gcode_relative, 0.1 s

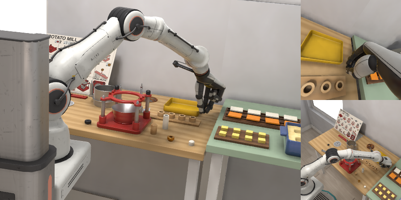R 738 -464 55, 2 -1 -100, 84 -54 2, 7, tips 21 50 177, 34 81 178, 9 77 178, -14 59 81, -31 59 73. Base. Camera -945 -441 596, 95 13 -30, 16 -98 8

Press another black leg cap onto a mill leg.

G91 G1 X-14.2 Y13.9 Z11.1 A-0.3 B0.0 C-1.6 S0.0
